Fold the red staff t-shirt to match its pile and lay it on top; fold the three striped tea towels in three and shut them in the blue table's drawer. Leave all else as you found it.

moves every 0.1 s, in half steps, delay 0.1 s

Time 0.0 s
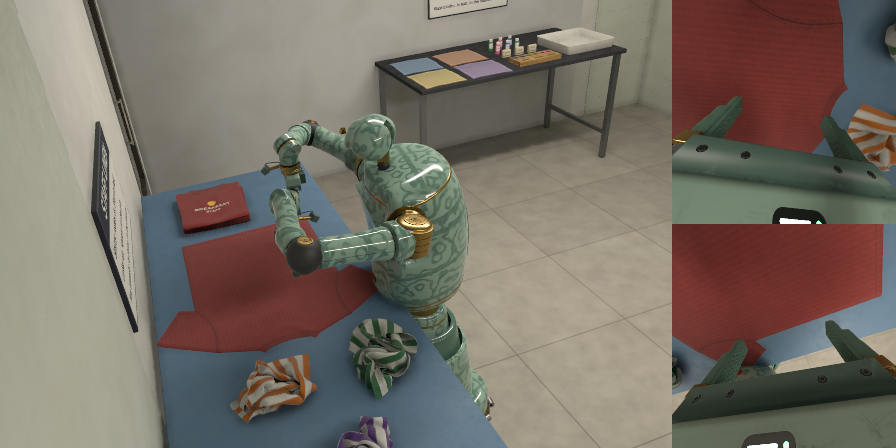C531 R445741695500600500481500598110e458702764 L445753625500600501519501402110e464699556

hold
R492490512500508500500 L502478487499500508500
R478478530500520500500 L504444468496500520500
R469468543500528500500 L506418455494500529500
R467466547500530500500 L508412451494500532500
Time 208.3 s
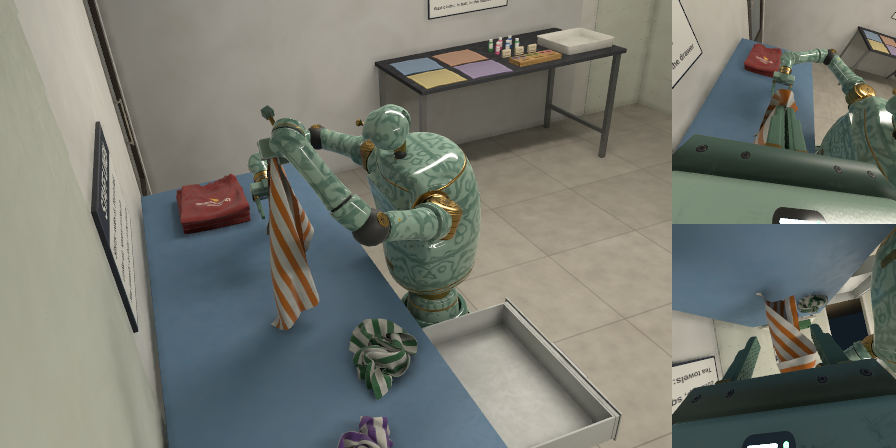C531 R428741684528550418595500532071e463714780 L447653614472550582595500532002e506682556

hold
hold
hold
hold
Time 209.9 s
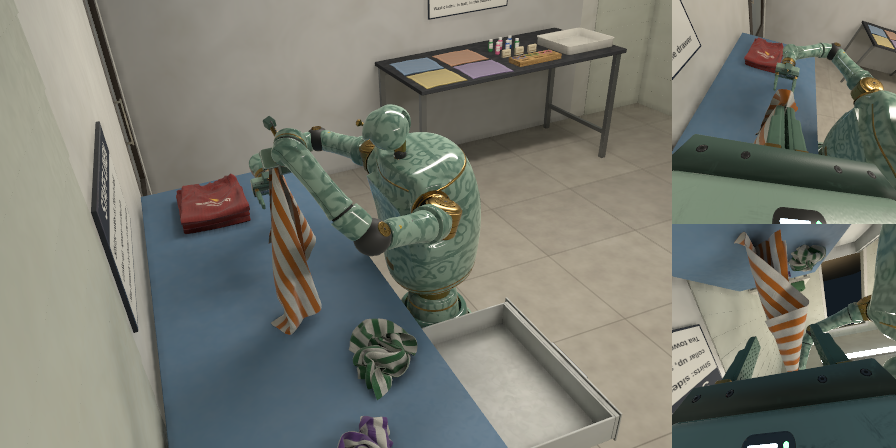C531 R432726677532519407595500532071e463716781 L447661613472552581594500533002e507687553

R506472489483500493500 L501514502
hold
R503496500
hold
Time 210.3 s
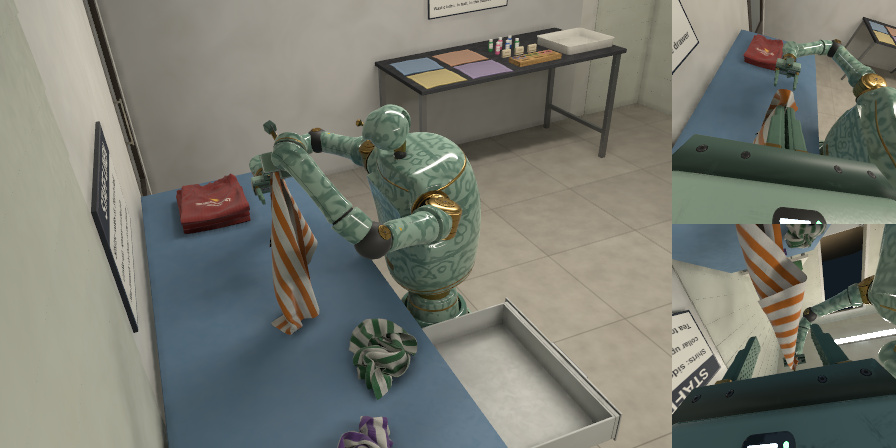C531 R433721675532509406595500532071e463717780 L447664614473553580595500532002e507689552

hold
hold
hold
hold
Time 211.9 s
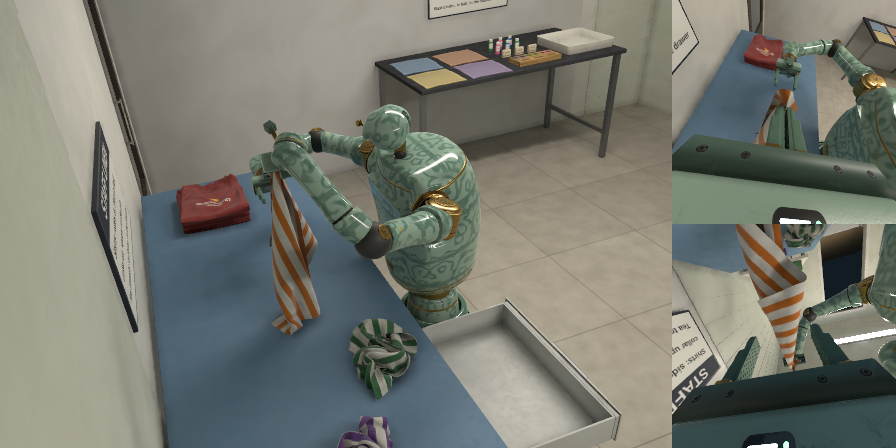C531 R433721675532509406595500532071e463717780 L447664614473553580595500532002e507689552

hold
hold
hold
hold
hold
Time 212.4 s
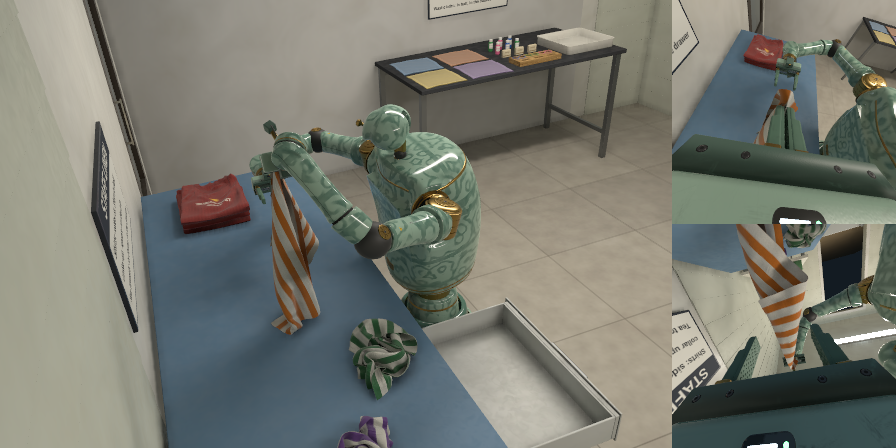C531 R433721675532509406595500532071e463717780 L447664614473553580595500532002e507689552

hold
hold
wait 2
R500500500500490500496 L516488510500508500500
R498500501500480500492 L531478520499516498500
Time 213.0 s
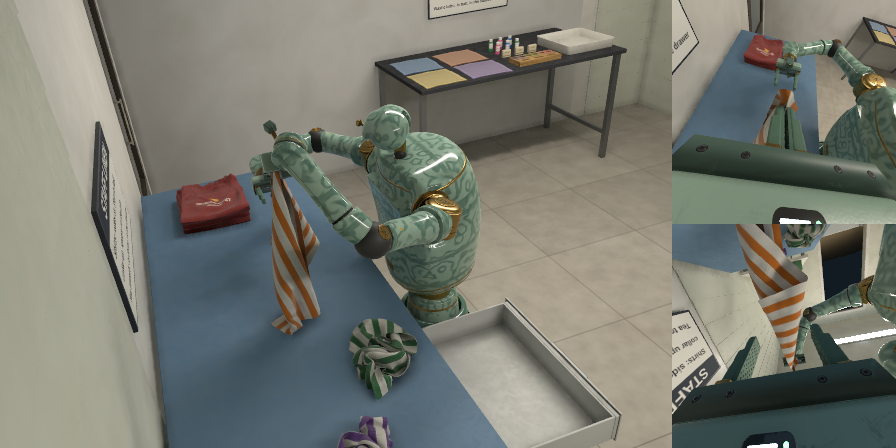C531 R433721675532509406595500532071e463717780 L447664614473553580595500532002e507689552

R495500504500476500500 L537472527499520498500
R497502505500476500497 L537472527500522500500
R498502504500476500500 L537472524500522500500
R497500503500476500496e470496463 L537470524497522500500
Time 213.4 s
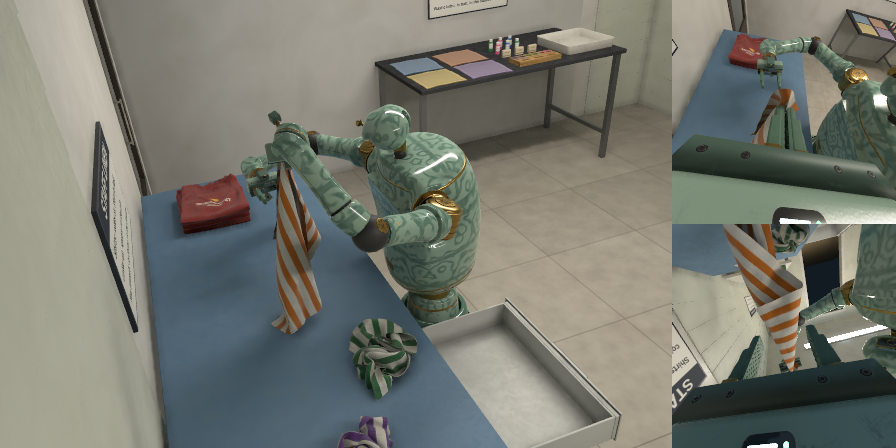C531 R432721676546509412588500547060e458718775 L454659618484554583598500519002e505685555

R495500504500476500500 L537472524499520498500
R498500504500476500500 L537474527500522500500
R507502496500476500500 L530484525500524500500
R515500487500478500500 L523494523500524500500
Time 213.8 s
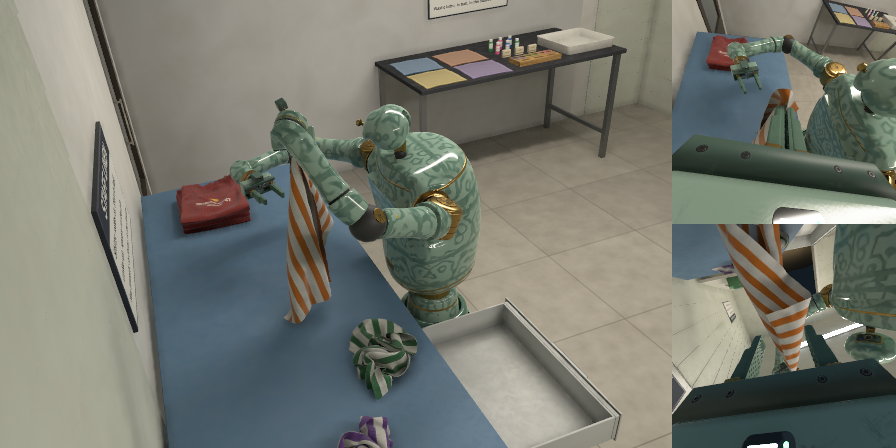C531 R431722677561509421579500562056e452718767 L462653623497554584600500504002e504680559

R520500483500478500500 L518502521500526500500
R521500482500478500496 L518502521500526500500
R520500483500478500500 L520500523500526500500
R521500484500478500495 L521500521498526501500
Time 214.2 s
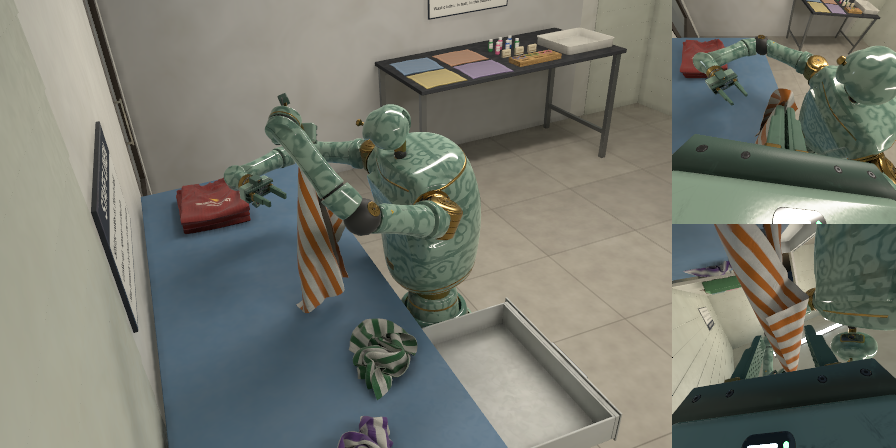C531 R434722673573508433568500574056e447718759 L466653628512555583599500485002e501678564

R521500484500478500500 L521502521497526500500
R521500484500478500500 L518502521499526498500
R520500483500478500500 L518502521500526500500
R518500484500480500500 L517500520500524500500
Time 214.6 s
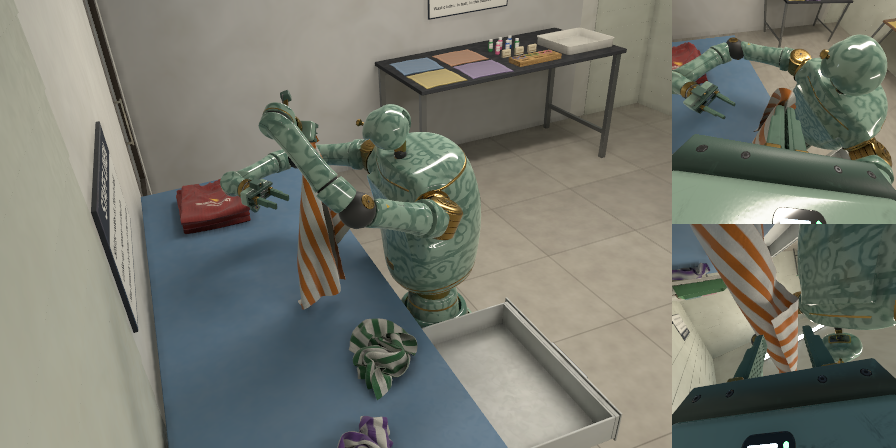C531 R438722670583508445555500584051e443718751 L470653633528556578594500467002e498676569

R513500491500488500500 L513500512
L507500505500504500500
hold
R500498500
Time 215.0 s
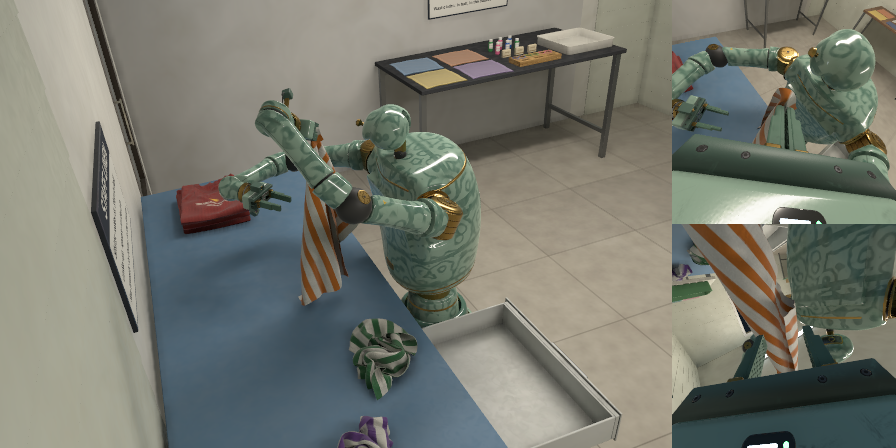C531 R441722668588508454547500588051e442718746 L472654635536556575590500457002e497676572

L500498500
hold
hold
hold
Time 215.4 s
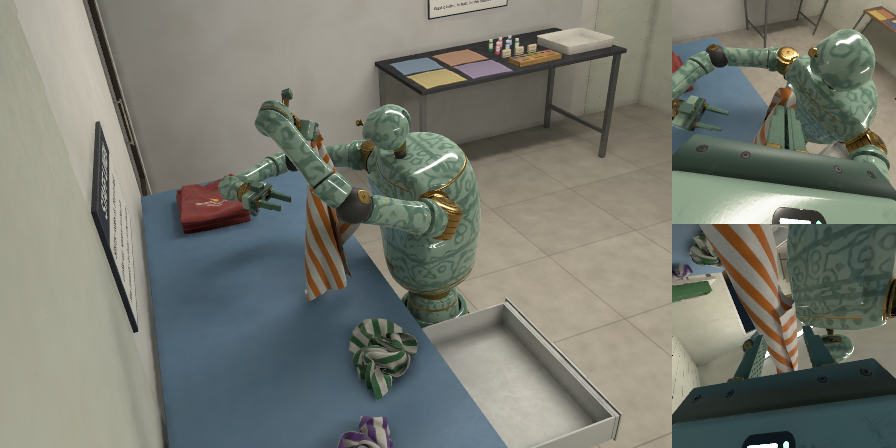C531 R440722668588508453547500588051e442718746 L472654635536556575590500457002e497675572

hold
hold
hold
hold
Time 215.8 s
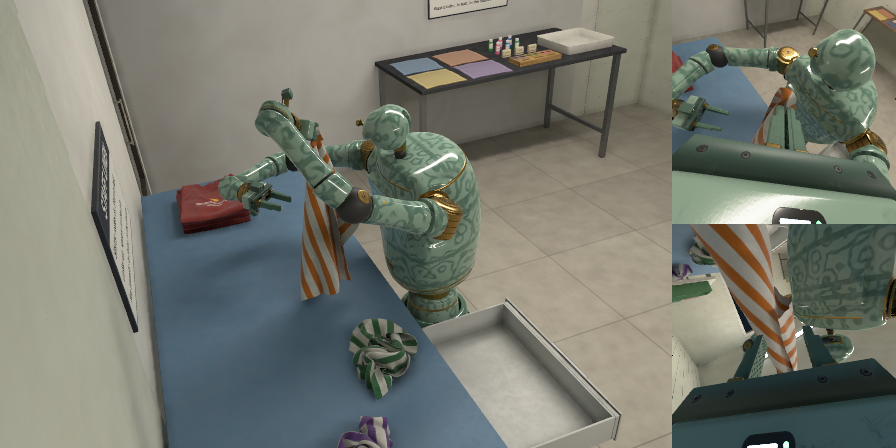C531 R440722668588508453547500588051e442718746 L472654635536556575590500457002e497675572

hold
hold
hold
hold
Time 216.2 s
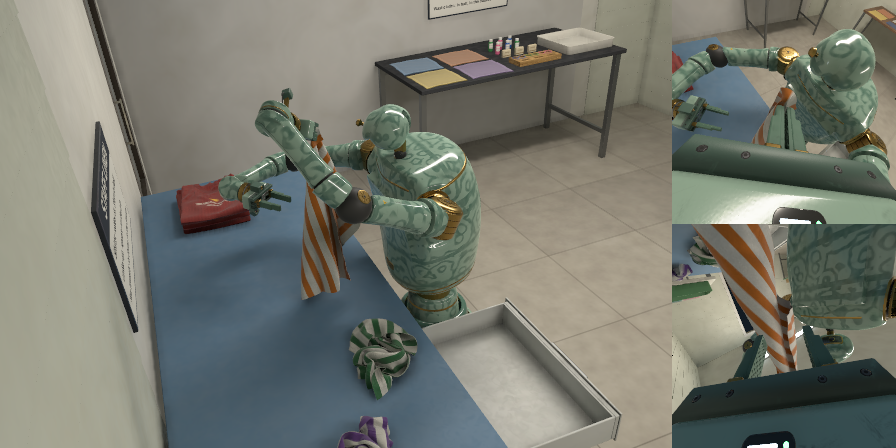C531 R440722668588508453547500588051e442718746 L472654635536556575590500457002e497675572

hold
hold
hold
hold
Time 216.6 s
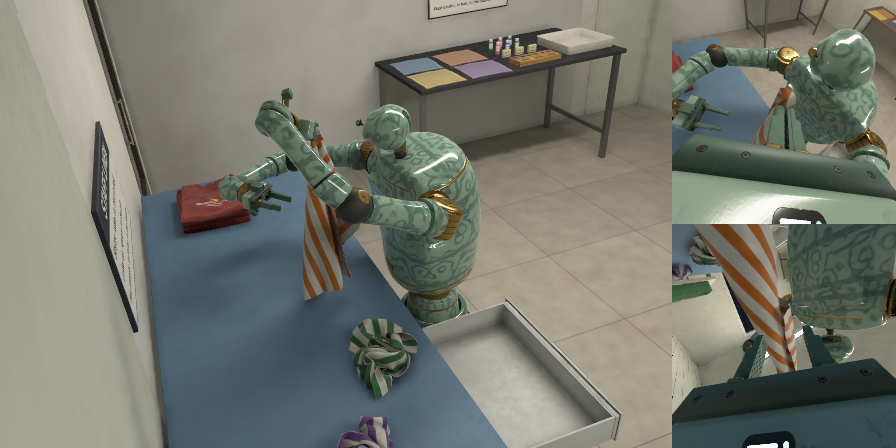C531 R440722668588508453547500588051e442718746 L472654635536556575590500457002e497675572

hold
hold
hold
hold
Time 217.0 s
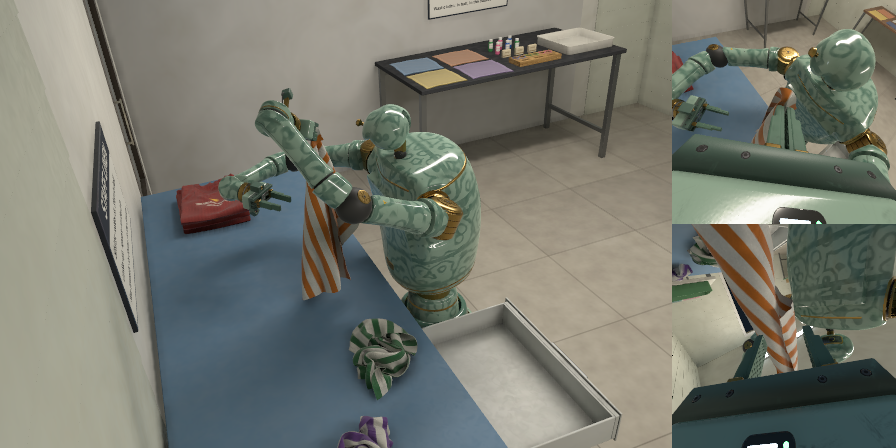C531 R440722668588508453547500588051e442718746 L472654635536556575590500457002e497675572

hold
hold
hold
hold
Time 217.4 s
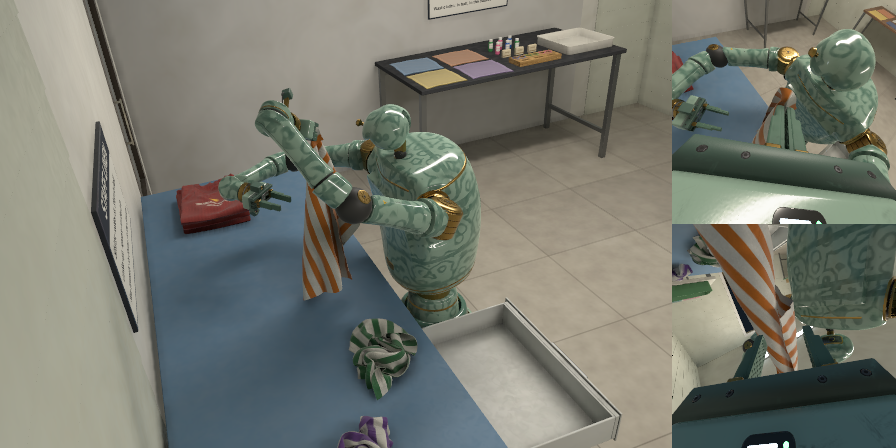C531 R440722668588508453547500588051e442718746 L472654635536556575590500457002e497675572

hold
hold
hold
hold
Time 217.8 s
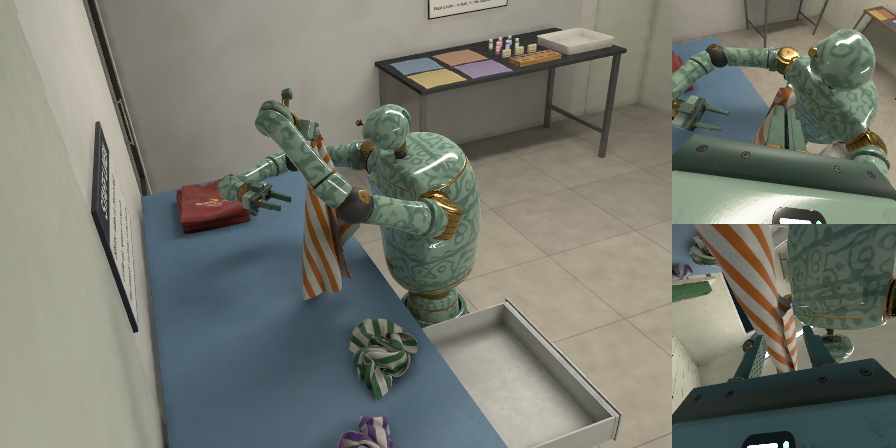C531 R440722668588508453547500588051e442718746 L472654635536556575590500457002e497675572

hold
hold
hold
hold
hold
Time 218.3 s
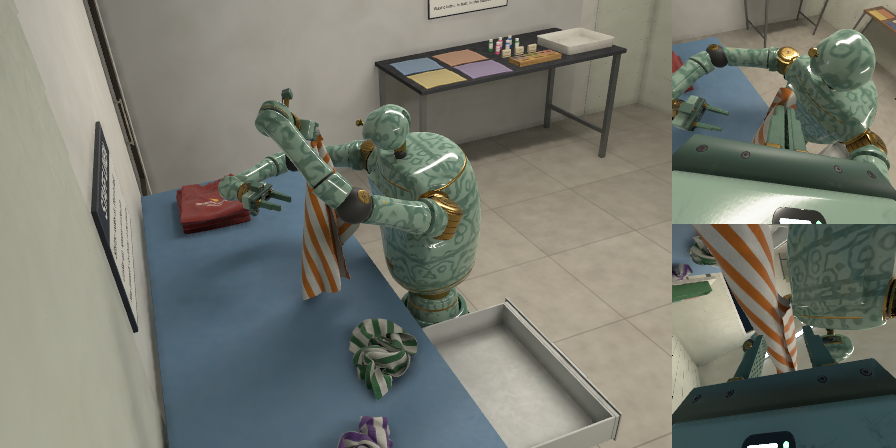C531 R440722668588508453547500588051e442718746 L472654635536556575590500457002e497675572

hold
hold
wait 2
R515496490500490503496 L503498500500504500500
R527492479501478504493 L503498500500508500500
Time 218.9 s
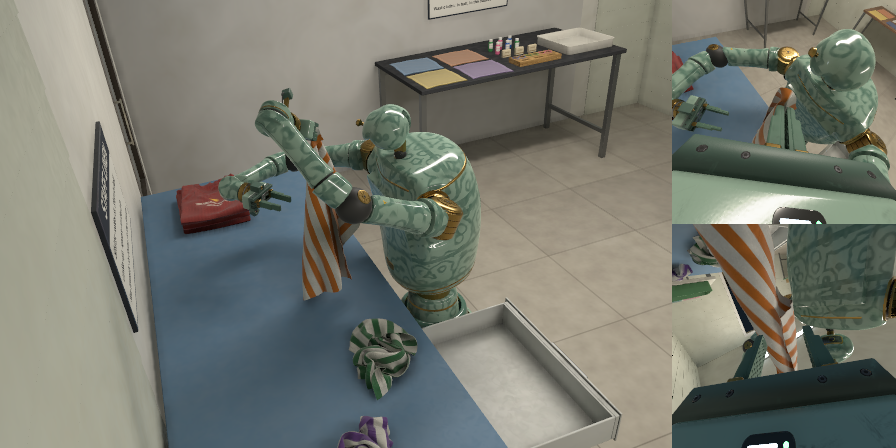C531 R441722668588508454546500589051e442718746 L472654635536556575590500457002e497675572

R533492471502474506500 L503500500500510500500
R532492470502474506500e488482444 L503500500500512500500
R532490472501474504500e491480447 L501498502500512500500
R530490474501476504495 L501498502500510500500
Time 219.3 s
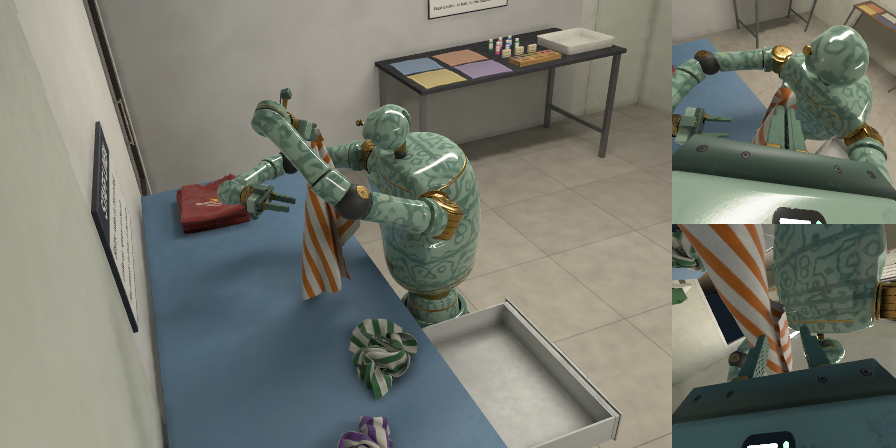C531 R447721662595512471529500596044e439716736 L472654635542556572586500450002e496674575

R530492474500476506500 L501500502498510501500
R532492472500474506497 L501500502498510501500
R530490474502474506500 L503500500500510500500
R529492475502476506500 L503498500500508500500
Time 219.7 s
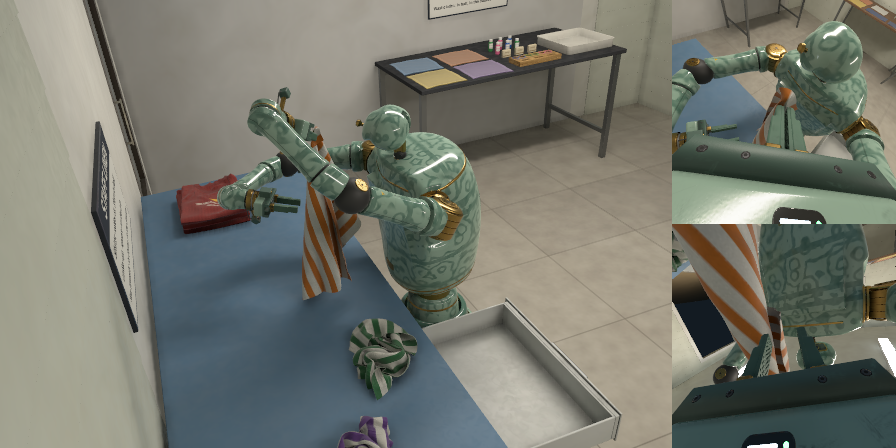C531 R453719656598516490510501599036e438713724 L472654635547556568583500444002e496672578

R518494484 L503498500500506500500
R509498495500496500500
R501498502
hold
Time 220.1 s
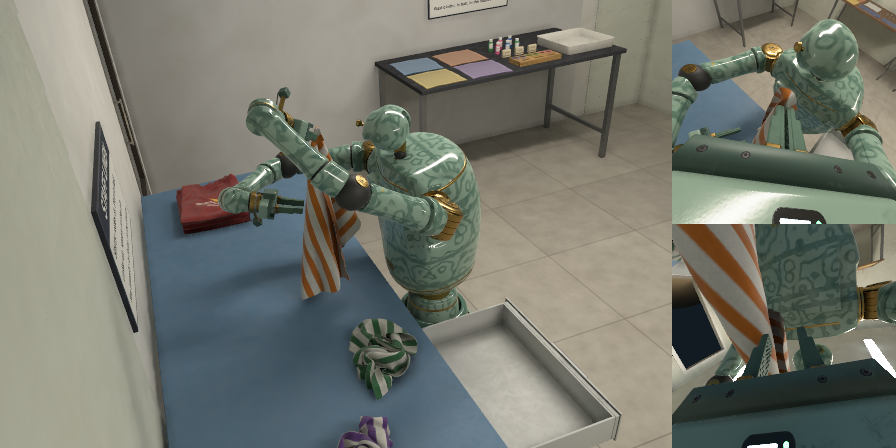C531 R456718654598517498502500600036e438710717 L472654635549556567581500441002e496670580

hold
hold
hold
hold
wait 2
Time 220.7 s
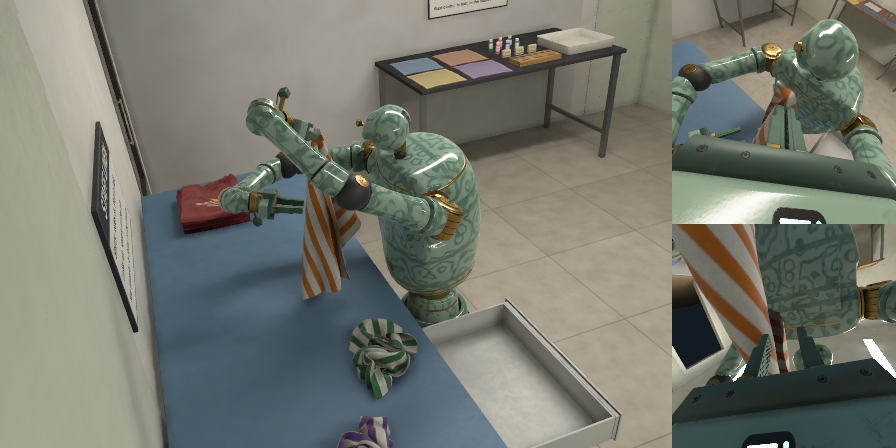C531 R456718653598517498502500600036e438711716 L472654635549556567581500441002e496670580

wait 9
R503500500500500500494
R517502501
R531504502500500500494
R538504504
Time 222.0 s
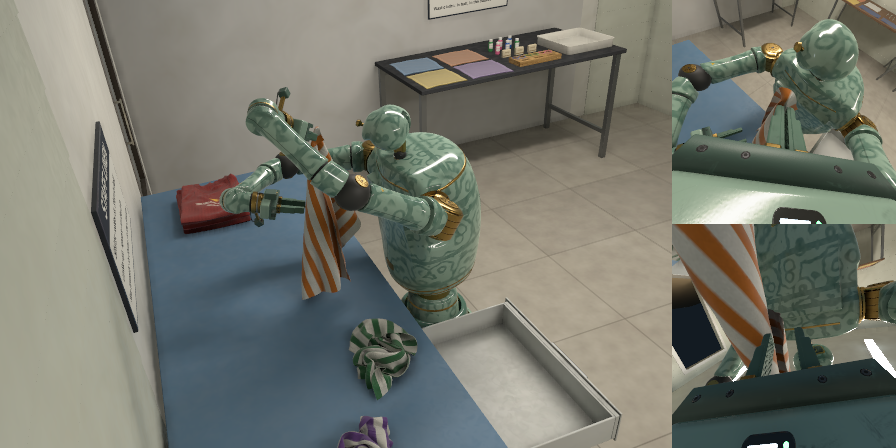C531 R458719654598517498502500600024e438711717 L472654635549556567581500441002e496670580

R538504504
R535506501
R533504501e499502511
R533504501
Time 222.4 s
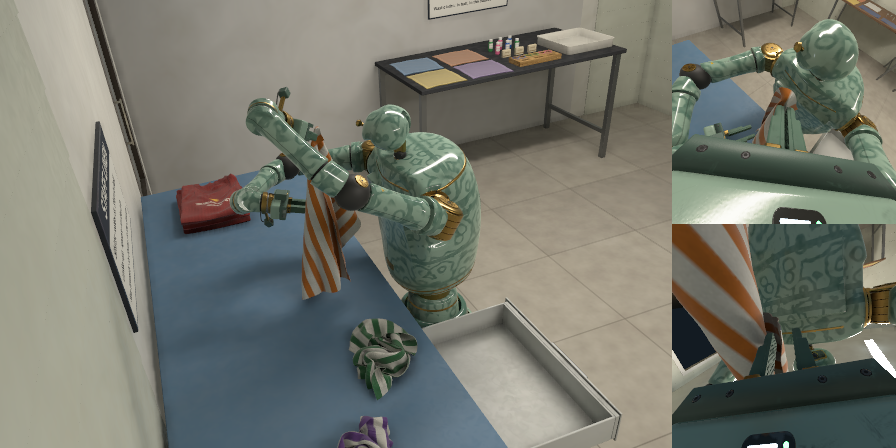C531 R466720654598517498502500600024e438714721 L472654635549556567581500441002e496670580

R533504501
R531504499
R528504499
R518504500
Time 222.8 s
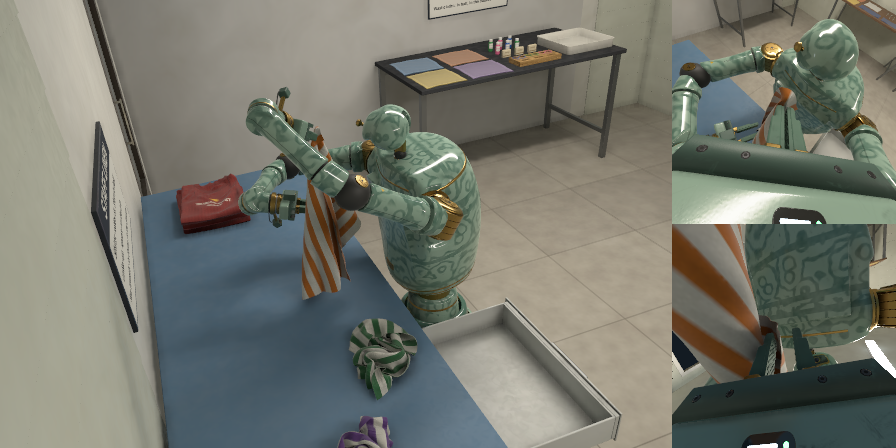C531 R472721654598517498502500600024e438715723 L472654635549556567581500441002e496670580

R508500501
hold
hold
hold
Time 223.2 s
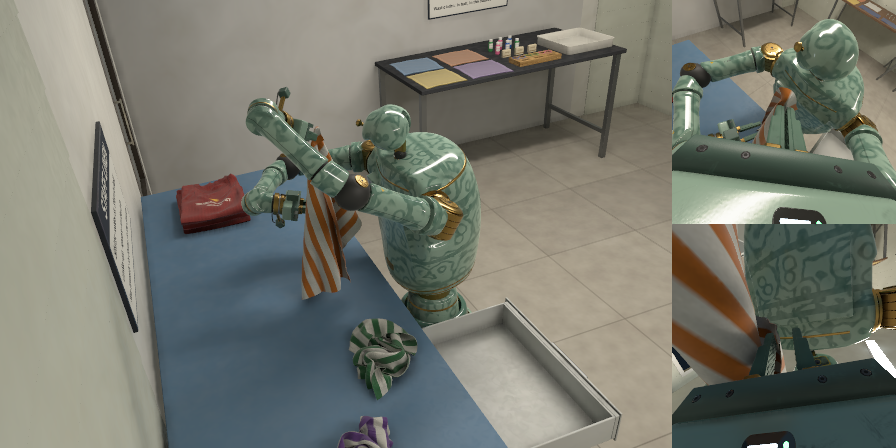C531 R474721654598517498502500600024e438716724 L472654635549556567581500441002e496670580

hold
hold
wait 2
R503500500500498500488
hold
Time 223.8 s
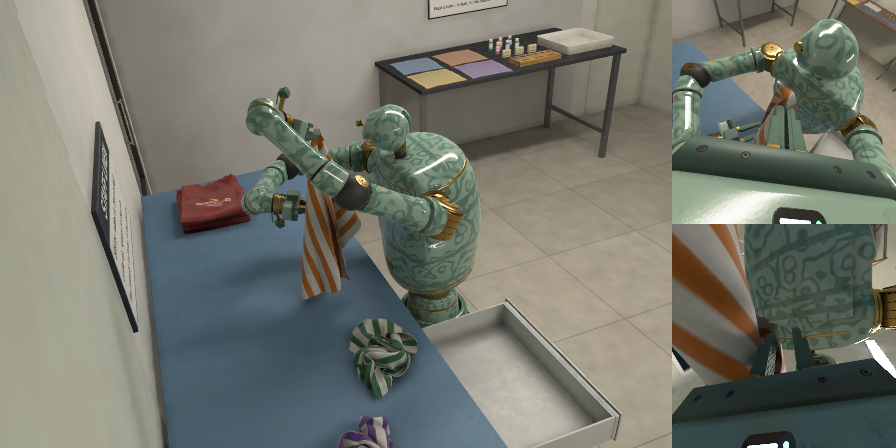C531 R474721654598517498502500600024e438716724 L472654635549556567581500441002e496670580

R501500502500500500500
hold
R500498500
hold
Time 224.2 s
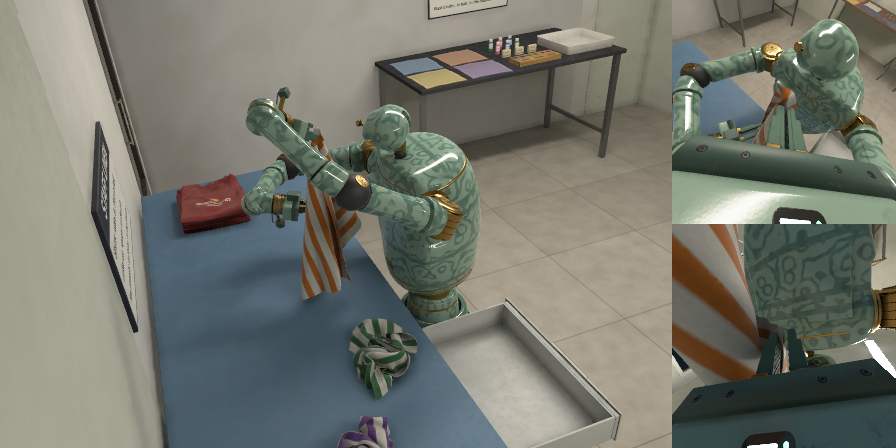C531 R474721654598517498502500600012e438716724 L472654635549556567581500441002e496670580

hold
R501498502500500500488
hold
hold
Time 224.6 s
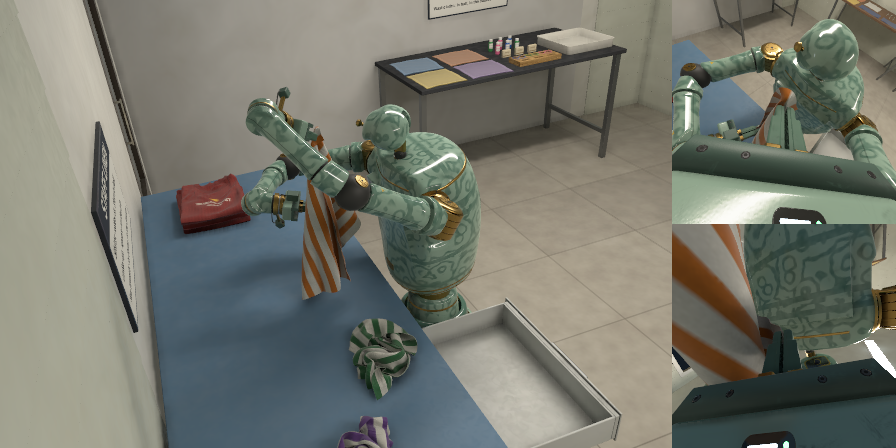C531 R474721654599517498502500600002e438716724 L472654635549556567581500441002e496670580

R503500500
hold
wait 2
R493480514501512507500 L502502499498490501500
R486460526503522513500 L503504495497480503500
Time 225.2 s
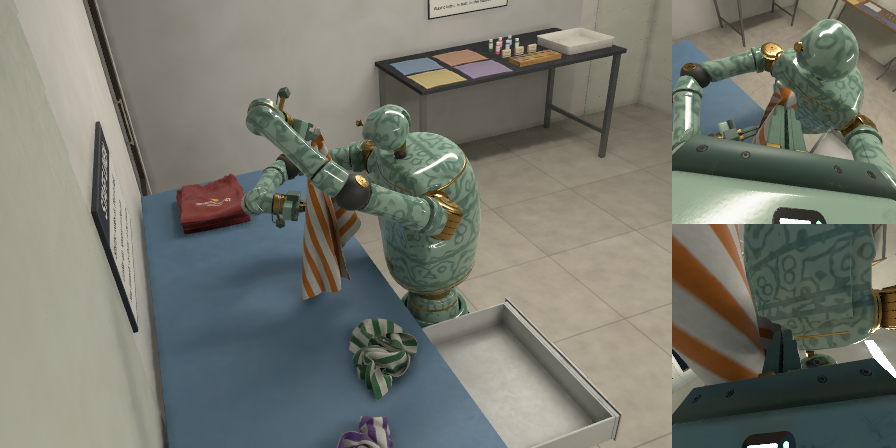C531 R474721654599517498502500600002e438716724 L472654635549556567581500441002e496670580

R484450533505528517500 L505504493496476501500
R485450532506528516500 L506504495496476501500
R482450531505528514500e515460569 L505504493497476503500
R482450531505526514500e518458564 L503504492497476503500
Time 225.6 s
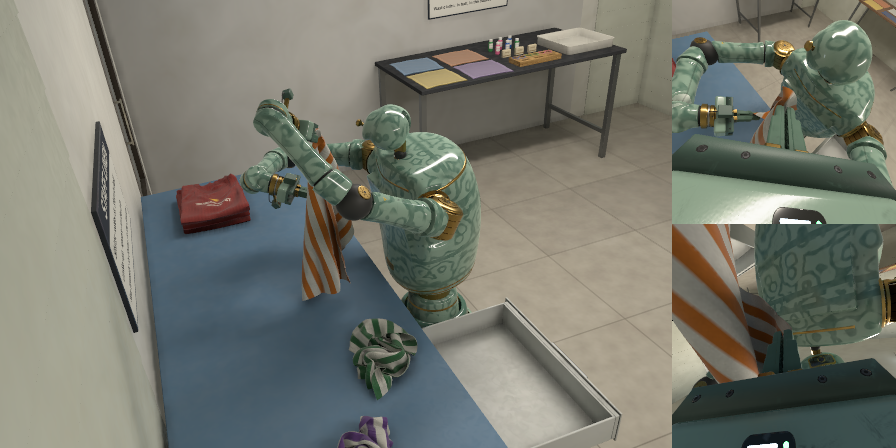C531 R471712660594528481520498598002e439709738 L472655634537559572589499454002e497674573

R484450533505526514500e521460561 L503504492496476501500
R484450533505526514500 L505504493496476501500
R481452533505528514500 L505506493494476502500
R481452533505528514500 L503506492494476502500
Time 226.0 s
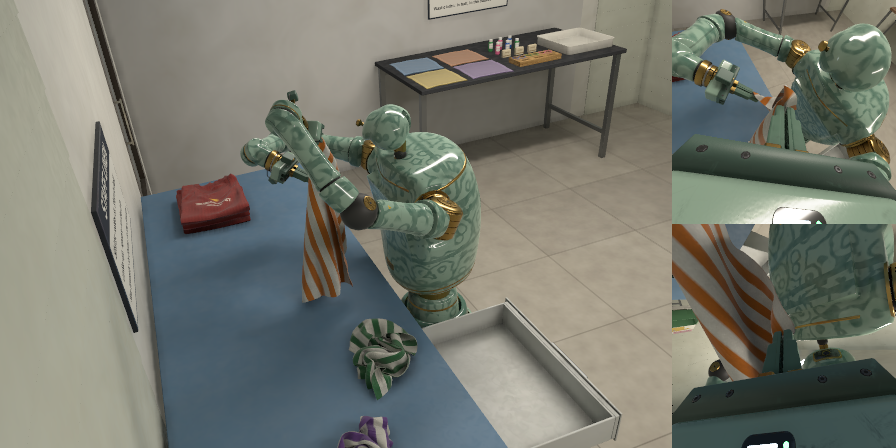C531 R466701667584540463541498591002e445699753 L473656632522561576596500473002e501678565

R481450533505528514500 L503504492496476501500
R481450533506526516500 L503504492496478501500
R486454526512526516500 L503508492496478501500
R489456518516526515500 L505510490496480501500
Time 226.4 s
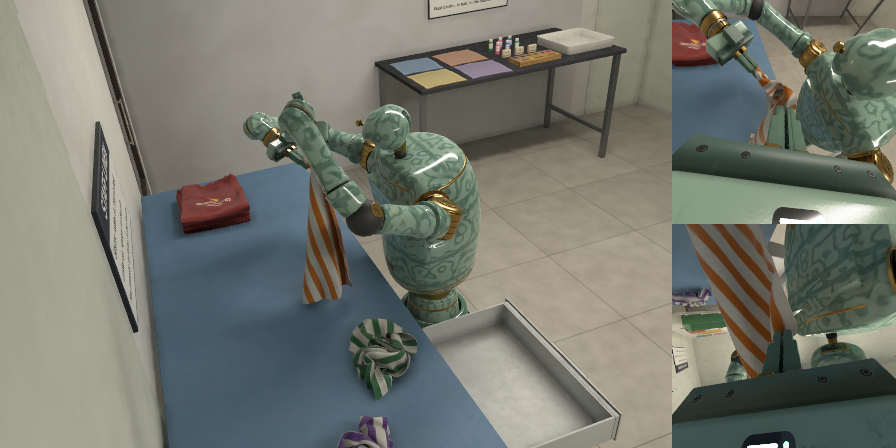C531 R463692673572549451557499582002e450695760 L473657631510564576599500488002e503679561

R491458514518528514500 L505510490496480501500
R491458514520528514500 L505510490496480501500
R491458514520528514500 L505510490496480498500
R491458514519526515500 L505512490496482498500
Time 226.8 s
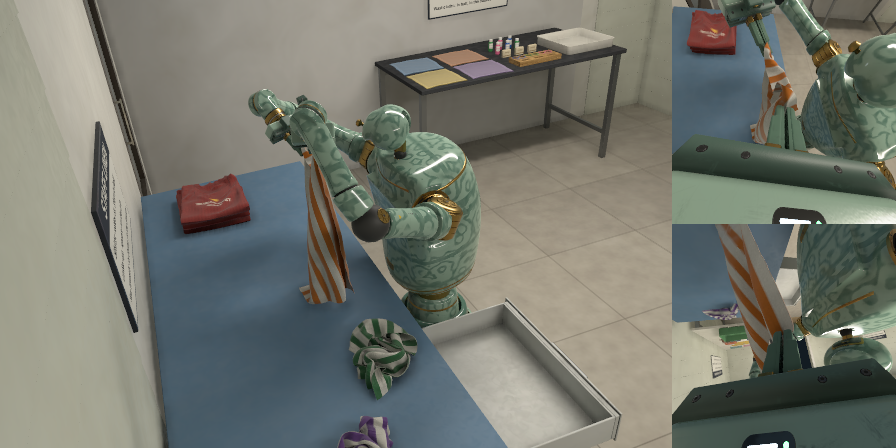C531 R460683677555563445573497569002e454687763 L474660629498566575600500503002e507680557

R491458514519526515500 L505512490497482500500
R492458515519528515500e526448496 L503510492496480501500
R492458515520528514500 L505510490494480500500
R490458516520526514500 L505510490494480500500
